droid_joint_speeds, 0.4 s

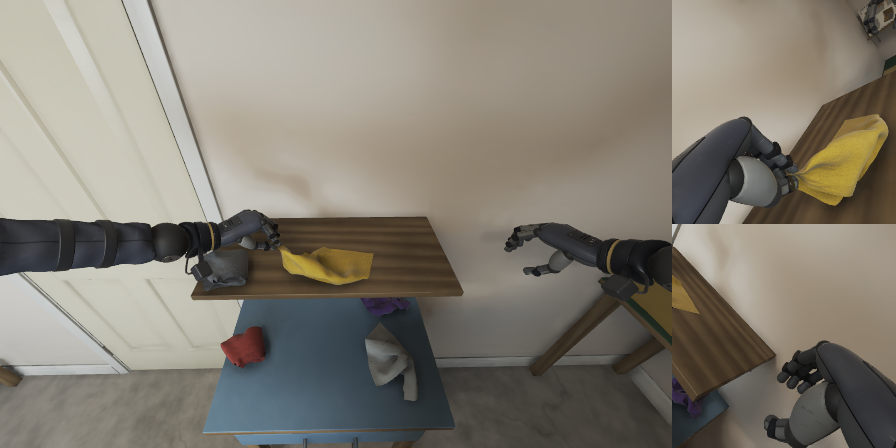R joints -20 124 -17 108 -112 -22 -142, 532 -400 1234, 38 18 -91, 82 39 42, 40, tips 15 19 124, 21 74 125, 4 75 125, -12 75 121, -28 77 109. L joints 111 50 -138 99 62 18 33, 605 148 1214, 35 -45 -82, -50 65 -58, 0, tips 15 -37 125, 22 -51 126, 4 -50 126, -12 -47 121, -28 -49 109. Torso joints 914. Base. Head 0 38. Camera 136 -1 1638, 79 0 -62, 0 -100 0

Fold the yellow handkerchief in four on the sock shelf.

[0.00, 0.00, -0.01, 0.00, 0.00, 0.00, 0.00, 0.58, 0.000, 0.000, 0.000, 0.000, 0.000, 0.000, 0.000, 0.000, 0.000, 0.000, 0.000, 0.000, 0.000, 0.000, 0.000, -0.05, 0.00, -0.05, -0.09, -0.25, 0.13, 0.20, 1.00, 0.000, 0.000, 0.000, 0.000, 0.000, 0.000, 0.000, 0.000, 0.000, 0.000, 0.000, 0.000, 0.000, 0.000, 0.000, 0.000, 0.000, 0.000, 0.000, 0.00, 0.00]
